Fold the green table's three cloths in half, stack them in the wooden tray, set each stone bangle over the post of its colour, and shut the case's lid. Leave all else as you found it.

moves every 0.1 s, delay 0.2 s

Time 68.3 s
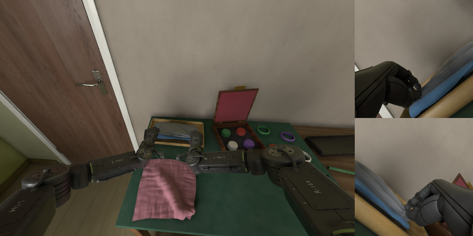C542 R520641375507571570507429570000t514533603i521543606m505545605r491535549l482534545e574586301 L470641380507571571493571430001t514465603i520451604m505452604r492465549l482466544e412595288 E500541

R500496498499500500500i499507499m500506500r500500502 L501496498498500500500t500507500i500496500r500500502
R500493497497500501500t500498500i499502499l500500501 L500492497497500500500t500502500m500499500
R500485495494500501500r500500502l500500502 L500485495494500501500r500500502l501500501
R500478493491500501500 L499479493491500501500e487480505
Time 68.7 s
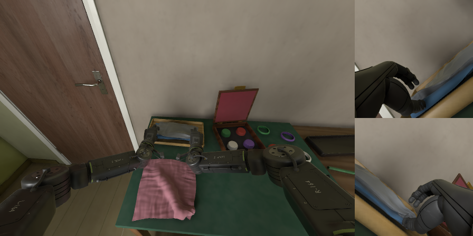C542 R520640374507571570507430571030t513518604i520561605m505561606r491534553l482533549e574586300 L470640380507571570493570429030t513482604i520439605m505439605r492466553l482467549e412595288 E500541

R501474491487500501500 L497474492487500501500r500500501e484473507
R504473491484500502500 L495473492484500502500e484468509
R506474491481500502500 L492473493481500502500
R509475492478500502500e520469501 L491474493478500503500
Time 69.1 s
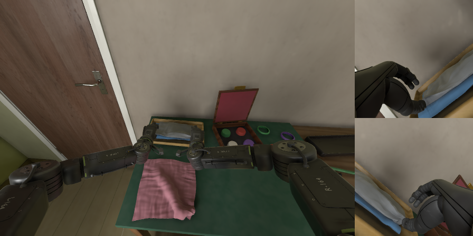C542 R520634372507578562508438578030t513518604i520561605m505561606r491534555l482533550e578582301 L469634378506578562493562422030t513482604i520439605m505439606r492466555l482467550e408590289 E500541

R510475492476500502500e518467501 L489475494476500503500
R510476492476500503500e515468501 L489476494475500503500
R510477492476500503500 L489478494476501502500
R510478492477500503500 L489479494477500502500
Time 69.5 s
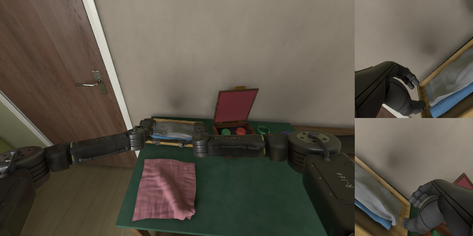C542 R523627369505591542510458590030t513518604i520561605m505561606r491534555l482533550e584573302 L466627375504591542491542410030t513482604i520439605m505439606r492466555l482467550e403578292 E500541

R508482494481500502500 L491483495481500502500
R506486495486500502500 L494486496486500501500
L497491497491500500500
hold
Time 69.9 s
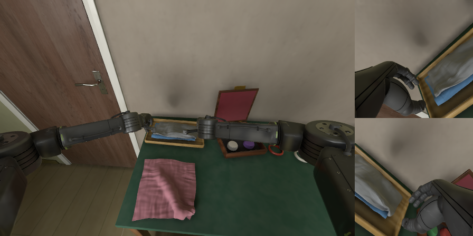C542 R526621367502598519510481598030t513518604i520561605m505561606r491534555l482533550e588564301 L462621373502598520490520402030t513482604i520439605m505439606r492466555l482467550e401567294 E500541

L500498498498500500500
L500499499
hold
hold
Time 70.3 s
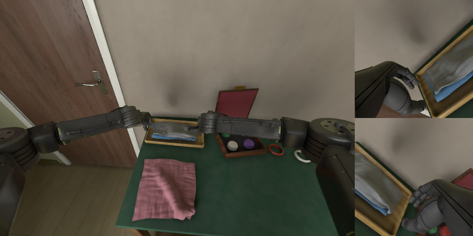C542 R526619366501599514511486598030t513518604i520561605m505561606r491534555l482533550e589562301 L462619373502599514490514401030t513482604i520439605m505439606r492466555l482467550e402565295 E500541

B497502499
B487509495
B474519490
B464527485
B458531483
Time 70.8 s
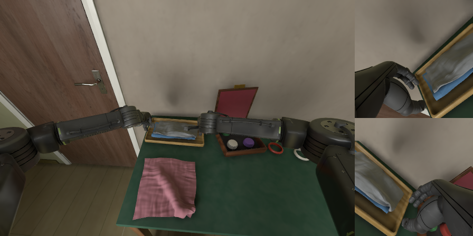C542 R526620365501599514511486598030t513518604i520561605m505561606r491534555l482533550e588562301 L461620372501599513490513401030t513482604i520439605m505439606r492466555l482467550e401564294 E500541

B458532483
B463528485
R502502502499500500500 B473520489
B486510495
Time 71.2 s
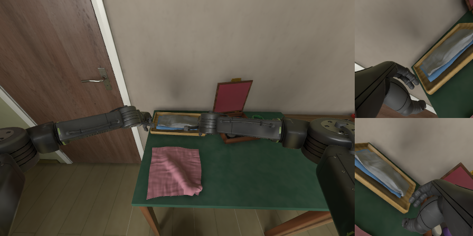C541 R527619366502599515511485598030t513518604i520561605m505561606r491534555l482533550e591562305 L462619373502599514490514402030t513482604i520439605m505439606r492466555l482467550e403565298 E500541

hold
hold
R501500500
hold
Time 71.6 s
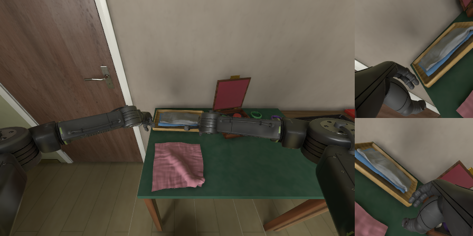C541 R527620367502599514511486598030t513518604i520561605m505561606r491534555l482533550e589562302 L462620373502599514490514401030t513482604i520439605m505439606r492466555l482467550e402565296 E500541

hold
hold
hold
hold
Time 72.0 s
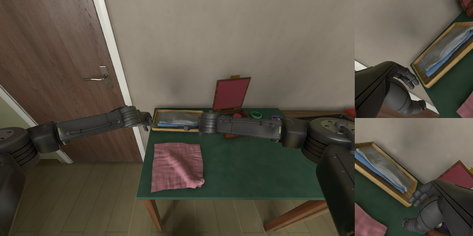C542 R526619366502599514511486598030t513518604i520561605m505561606r491534555l482533550e589562302 L462619373502599514490514401030t513482604i520439605m505439606r492466555l482467550e402565295 E500541

R500503495t500496500i500504500m500504500 L503502494500499500500t500504500i500496500m500496500
R499506489499500500500t500490500i500509500m500509500 L505506486499498500500t500509500i500491500m500491500
R498512479498499500500t500487500i500512500m500512500 L509512475498497500500t500512500i500488500m500488500
R497518471496499500500t500490500 L514519465496496500500
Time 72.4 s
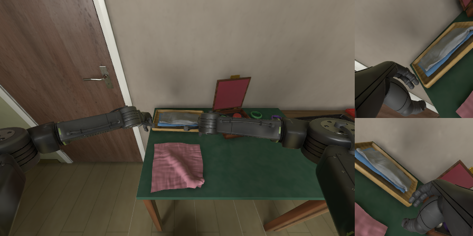C542 R526620365501599514511486598034t513517604i520563605m505563606r491534555l482533550e589562301 L462620372502599514491514401033t513484604i520438606m505437606r492466555l482467550e401565295 E500541

R496524465495499501500 L518524457495495500500
R496527462495499501500 L520526453495494500500i500498500e505514500
R495528460494498501500 L520527451494494501500
R496528459494498500500e502512496 L520528451494494501500
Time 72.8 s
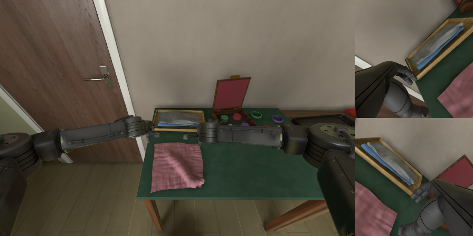C542 R525626357501600510510490599055t513505605i520573605m505573606r491534555l482533550e591565300 L466626361501600510495510401054t513494604i520427606m505427606r492466555l482467550e401568294 E500541

R496528461494498500500e502512496 L519528453494494500500
R496529464495499500500e501514496 L518529456495495500500
R497530472496499501500e499516496 L514530466496496500500
R498530481e497516497 L509530476
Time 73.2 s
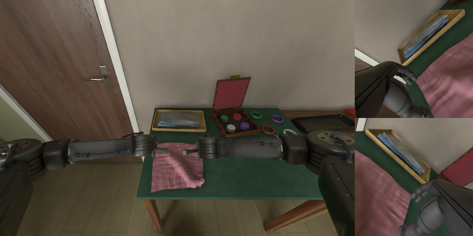C542 R524635344500600504508496600056t513505605i520573605m505574606r491534555l482533550e592569298 L473635346500600504502504400055t513495604i520427606m505427606r492466555l482467550e403573294 E500541

R499526489 L505526487
R499521495 L502521493
R500514497 L500514497
R500509499 L500509498
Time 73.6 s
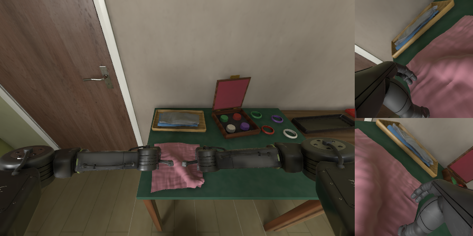C542 R523644338500600501507499600056t513505605i520573605m505574606r491534555l482533550e592574297 L476644339500600501505501400055t513495604i520427606m505427606r492466555l482467550e406579294 E500541

hold
hold
R500502499
Lt500501500
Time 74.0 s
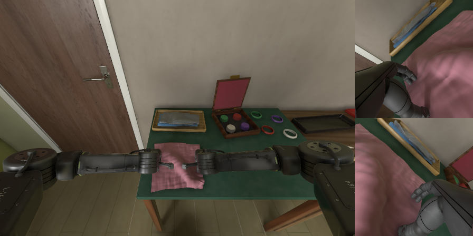C541 R523647338500600501507499600056t512505604i520573605m505574605r491534555l482533550e591576297 L476647339500600501505501400055t513494604i520427606m505426605r492466555l482467550e407582294 E500541

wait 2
R500504502t500506500i500494500m500494500 L500504502t500494500i500505500m500506500
R500506505t500512500i500488500m500489500 L500505505t500488500i500510500m500511500
R501506507t500513500i500488500m500488500 L500505508i500511500m500512500
R501506509t500501500i500488500m501500500 L499506509t500499500i500511500m500503500
R501506509i500488500m500502500 L499506510i500513500m500498500
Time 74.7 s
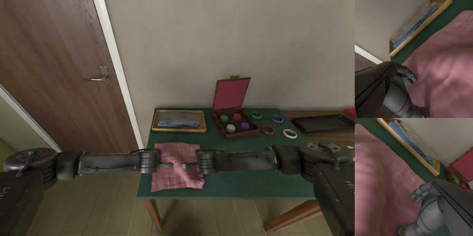C541 R523647339500600501507499600053t512504604i520568605m505572605r491534555l482533550e591577298 L476647340500600501505501400053t512495604i520431606m505428605r492466555l482467550e407582294 E500541

R501506510t501517499i499494499m500494499r500500499l500500499 L499506510t501492500i499504499m500503499
R501506510t503536494i499489497m499486497r500500497l501500498 L499506510t502473496i499509497m500511497r500500498l500500498
R501506509t505549486i498485494m499479494 L499505509t504457489i498514494m500520494
R502505511t505549485i498486494l501500498 L499505511t505451486i498516494m500519494r500500498
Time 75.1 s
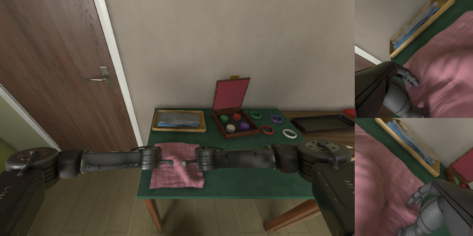C541 R523647342500600501507499600047t512502604i520555605m505568605r491534555l482533550e590576299 L476647343500600502505502400046t512497604i520443605m505432605r492466555l482467550e408582295 E500541

R502506513t506542483i498487495m500486495r500500498l501500498 L499505513t505456484i499514495m499515495r500500498l501500498
R501502509t504523489i498487496m500489497r500500498 Lt503478489i499512497m499511497r500500498
Rr500500498l500500498 Lt503479489i498514496m499511497r500500498l501500498
Rt505525487i500485494m500489496r500500498l500500498 Lt503477488i497515495m500511496r500500498l500500498
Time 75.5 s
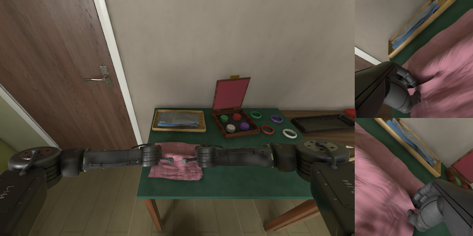C541 R523648344500600500507500600001t513534599i518546601m504549600r491534552l482533548e589576299 L476648345500600501505501400000t514465599i518454601m505451600r492466553l482467548e409582295 E500541

Rt506527485i502484493m500489495r500500498 Lt503475487i498517494m500511496r500500498l500500498
Rt506526486i501484494m499490496r500501498l500500498 L498503501r500500498l500500498
Rt504523489i500486495m498491497r500501498 Lt502478489i497515494m500510496r500500498
R500503500t503519492i499488496m498494498l500501498 Lt501484494i499513496m502506499r500499498l500500498
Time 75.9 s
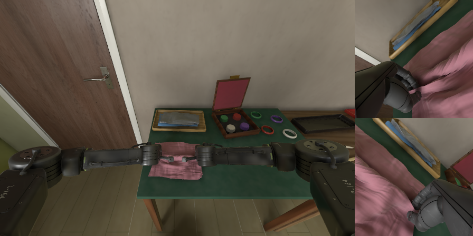C541 R524648346500600501507499600000t512532601i516544603m506546601r492534550l482533545e589576299 L476648346500600501505501400000t515466601i520455603m504455601r492466550l482467546e409581296 E500541

R499502500t502518494i498490497m501495499r500501498 L498502500t501485494i500512496m502504499l500499499
R499500499t504516494 L498500500t501485495i499511497l500499499
Rt505516495r500501499l500501500 Lm500506498r499499499
R500500499m500494498l500501500 L500500499l500499499
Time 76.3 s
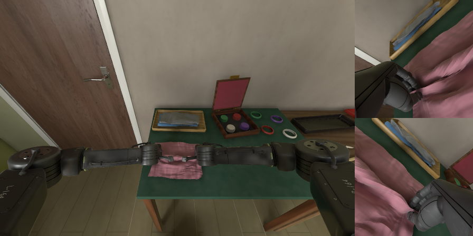C541 R523647346499600501507499600000t510532602i518542604m504544602r492535548l482534543e589576299 L475647347500600502505502400000t515468602i521457604m505457603r492465548l482467544e409581296 E500541

R500498499t504515495i497492497 L499498499i497510496
R500494499 L498495499i498511496r500499499
R500488499e501491502 L499489499t500485494e499492503
R500483499m499494497 L499483499
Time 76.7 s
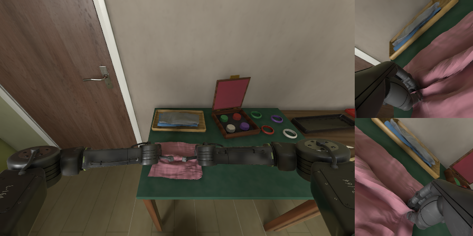C541 R523647345500600501507499600000t511532603i520540604m505544604r492536547l482535543e589576298 L475647346500600501505501400000t514468603i519457605m506458603r491465547l482465543e408581295 E500541

R500482499i497491496 L500481498t500484494
R500484499 L500484499m499505498
L500490499
hold
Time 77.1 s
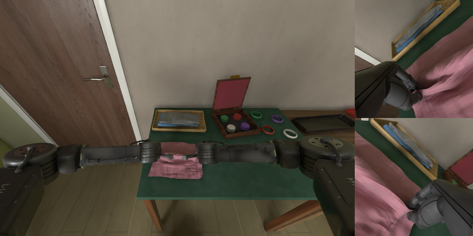C542 R524643345500600501507499600000t510532603i520540605m505544604r492536547l482535543e590573298 L475643346500600501505501400000t514468603i521458605m506459603r492464547l482465543e408578295 E500541

R500498499 Li496511495
Rt504514495
Lm499506497
Lt501484494
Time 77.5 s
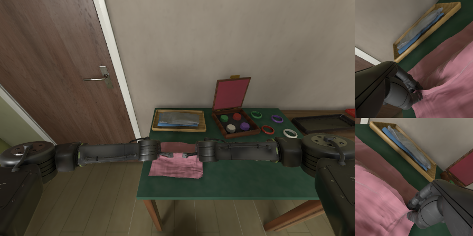C542 R524641345500600501507499600000t510532603i520540605m505544604r492536547l482535543e591572298 L475640346500600501505501400000t514468603i521458605m505459604r492464547l482465543e407577295 E500541

hold
hold
R500496499501499500500 L500496499501501500500m501506497
R501490500502497500500 L499490500502503500500
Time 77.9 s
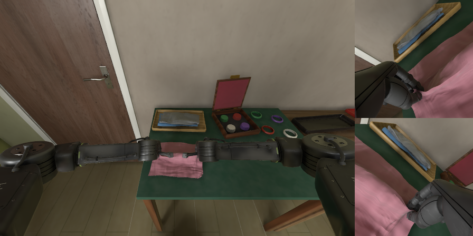C542 R524640345500600501507499600000t510533603i520540605m505544604r492536547l482535543e591572298 L475640346500600501505501400000t513467603i522460605m504459604r492464547l482465543e407577295 E500541

R501479503504496499500 L498478502504504500500
R501468506506495499500 L497468506506505500500t501484494
R501457511508496499500e507479500 L497457511509504500500e491480501
R500450516510498500500e505477501 L497450517511503500500e492477502
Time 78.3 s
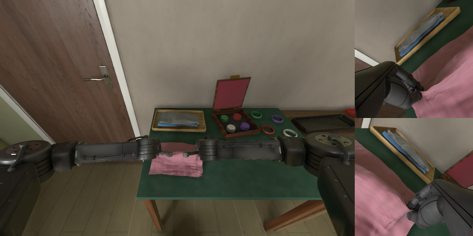C542 R524637346500600503504497600000t510533603i520540605m505544604r492536547l482535543e592571298 L475636346500600504502504400000t514467604i522460605m505458604r492464547l482465543e406576295 E500541

R499448522512499500500e502476503 L496449522511501500500
R499451527512500500500 L496451528511501500500t501484493m499507496
R498460536511501499500 L495461537511501500500
R497470544510502499500 L495470547510502500500
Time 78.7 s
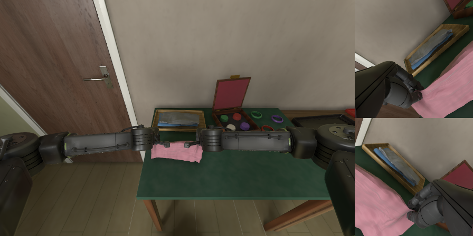C542 R524621352500599515501485599000t510532603i520540605m505544604r492536547l482535543e594564298 L474621352500599515499515401000t514467604i523459605m506458604r492464547l482465543e403569295 E500541

R495480552509502499500 L494480555509502500500
R495486556509502500500e475498514 L494486561509502500500e516496511
R495489559509503500500e471499515 L493489564509503499500e518495512
R495490560509503500500e467500516 L494490565509503499500
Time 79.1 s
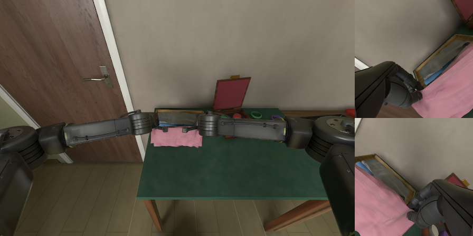C542 R522612366501597525503475597000t510532603i520540605m505544604r492536547l482535543e590560301 L473612368501597525497525403000t514467604i523459605m506458604r492464547l482465543e405565297 E500541

R495490560509503500500e465501515 L494490565509503499500
R494490559509503499500 L493491565509503500500
R495491558508503500500 L493491563509503500500
R495492554508502500500 L494491559508502500500
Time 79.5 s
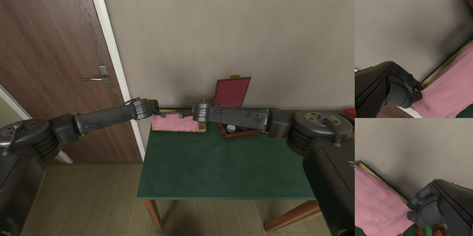C542 R521609386502594533506467594000t510533603i520540605m505544604r492536547l482535543e581559305 L471609389503594533494533406000t514467604i523460605m506458604r492464547l482465543e411564301 E500541

R497493544507502500500 L495492548507502500500
R498494532 L496494535
R499496518 L497496520504501500500
R500498508
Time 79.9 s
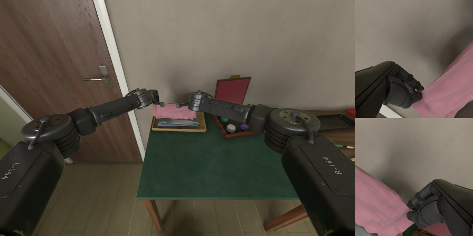C542 R519606403503592540508460591000t510533603i520540605m505544604r492536547l482535543e569561309 L469606407504592540491540409000t514467604i523460605m506458604r492464547l482465543e422564305 E500541

hold
hold
R501501499501500500500
hold
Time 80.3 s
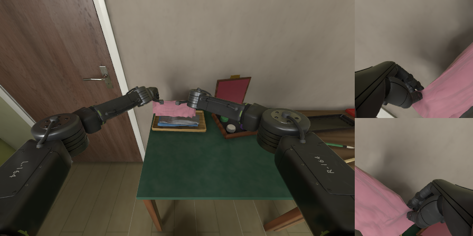C542 R518605407504591541509459591000t510533603i520540605m505544604r492536547l482535543e564562310 L469605411504591542491542410000t514467604i523460605m506458604r492464547l482465543e427564307 E500541

R501501498
hold
hold
hold
B502498501
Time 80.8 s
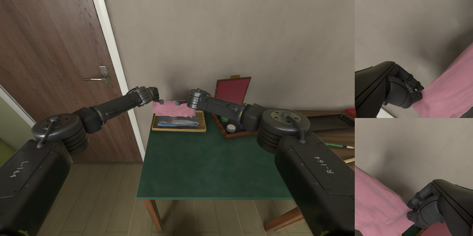C542 R518605407504591542509458590000t510533603i520540605m505544604r492536547l482535543e564562310 L469605412504591542491542410000t514467604i523460605m506458604r492464547l482465543e427564307 E500541

B510492504
B521484508
B532475512
B539470514
B541468515
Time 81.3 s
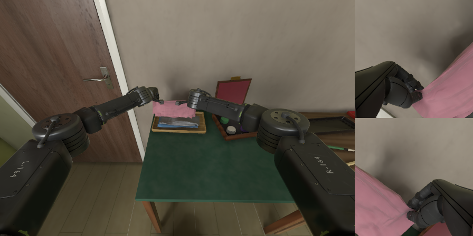C541 R519604407504590543509457590000t510533603i520540605m505544604r492536547l482535543e565562312 L469605412504590543491543410000t514467604i523460605m506458604r492464547l482465543e428564309 E500541

B538470514
B531476511
B520485507
B508494503
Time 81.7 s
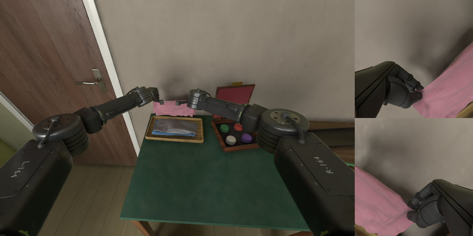C542 R518606406503591542509458590000t510533603i520540605m505544604r492536547l482535543e563562309 L468606411504591542491542410000t514467604i523460605m506458604r492464547l482465543e426564306 E500541

hold
hold
hold
hold
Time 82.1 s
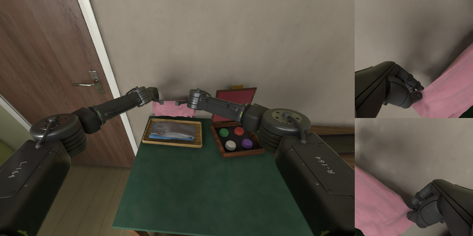C542 R518605406503591542509458590000t510533603i520540605m505544604r492536547l482535543e564562309 L468605411504591542491542410000t514467604i523460605m506458604r492464547l482465543e426564306 E500541

hold
hold
hold
L500498497
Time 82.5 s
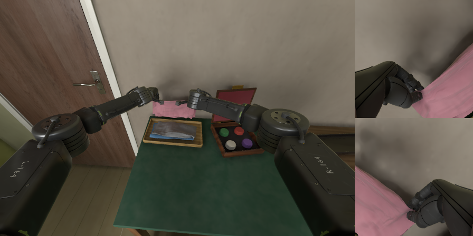C542 R518606407504591542509458590000t510533603i520541605m505544604r492536547l482535543e564562309 L469606412504591542491542410000t514467604i523460605m506458604r492464547l482465543e427564307 E500541

L500499498
hold
hold
hold
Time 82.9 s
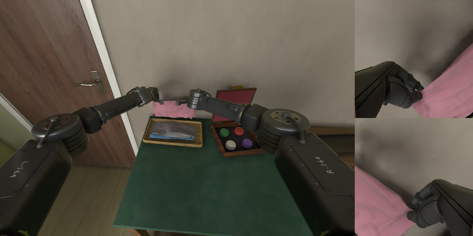C542 R519605407504591542509458590000t510533603i520541605m505544604r492536547l482535543e564562310 L469605412504591542491542410000t514467604i523460605m506458604r492464547l482465543e427564307 E500541

R500499498
hold
hold
hold
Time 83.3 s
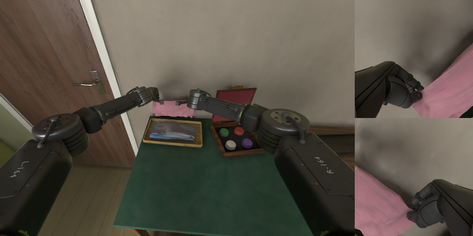C542 R518606407504591542509458590000t510533603i520541605m505544604r492536547l482535543e564562310 L469605412504591542491542410000t514467604i523460605m506458604r492464547l482465543e427564307 E500541

hold
hold
hold
hold
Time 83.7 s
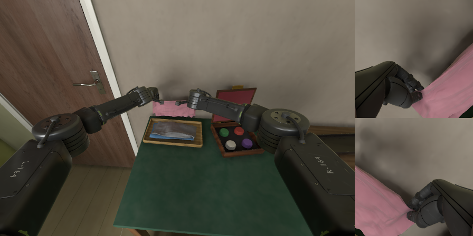C542 R518605407504591542509458590000t510533603i520541605m505544604r492536547l482535543e564562310 L469605412504591542491542410000t514467604i523460605m506458604r492464547l482465543e427564307 E500541

hold
hold
hold
R501504497501500500500 L501504497501500500500
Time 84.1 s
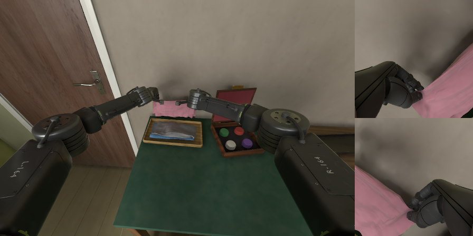C542 R518605407504591542509458590000t510533603i520541605m505544604r492536547l482535543e564562310 L469605412504591542491542410000t514467604i523460605m506458604r492464547l482465543e427564307 E500541

R502509496 L501509495
R503518494503500499500 L502518492503500500500
R504525491504500499500 L503525490504500499500
R503529487505500499500 L502530486505499499500
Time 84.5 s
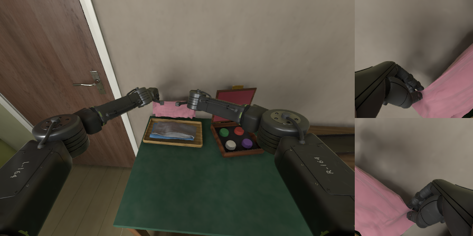C542 R518607406504590542509457590000t511533603i520541605m505544604r492536547l482535543e564563310 L469606411504590543491543410000t514467604i523460605m506458604r492464547l482465543e427565307 E500541

R502530483506500499500 L501531482506499499500
R501528478507500499500 L499528477507499500500
R499525474508500499500e511518493 L499525474507500499500
R499522472508500499500e511516493 L497522472508500499500
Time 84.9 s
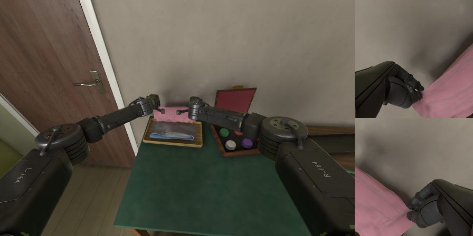C542 R519615403505588547508453588000t511533603i520541605m505544604r492536547l482535543e566568308 L470615408504588547492547412000t514467604i523460605m506458604r492464547l482465543e425572305 E500541

R498522471508499499500e510516493 L497522471508500499500
R498521471508499500500 L497521471508500499500
R497521470508500500500 L497521471508500499500e485524481
R497521470507500500500 L497521471508500499500e487523481
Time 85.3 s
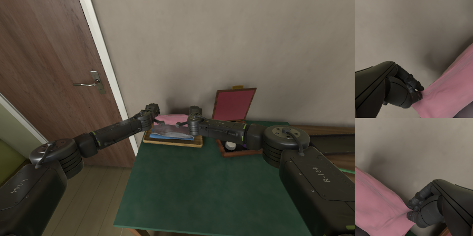C542 R519623396506584554508445583000t511533603i520541605m505544604r492536547l482535543e571574306 L469623400505584554492554416000t514467604i523460605m506458604r492464547l482465543e419582299 E500541

R498521471508500499500 L496521470508500499500e488522481
R498522471508500499500 L496521470508500499500
R498522471508500499500 L497521471508500499500
R498521472507500499500 L497521472508500500500
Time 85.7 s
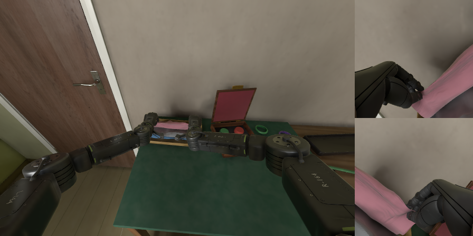C542 R518630387506579561508438578000t511533603i520541605m505544604r492536547l482535543e573580304 L468630391506579561493561421000t514467604i522460605m506458604r492464547l482465543e414589293 E500541

R498520473507500499500 L497520473507500500500
R498516478506500499500 L498516478506501500500
R499511484 L498512483505500500500
R499506490
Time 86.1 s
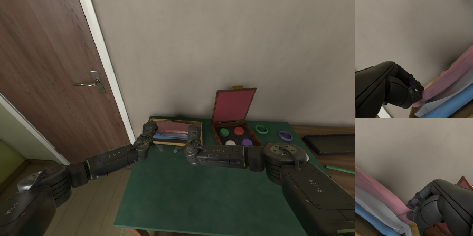C542 R517637378507573568507432573000t511533603i520541605m505544604r492536547l482535543e574586301 L468636383506574567493568427000t514467604i522460605m506458604r492464547l482465543e411596287 E500541

R500503495501500500500
hold
hold
hold
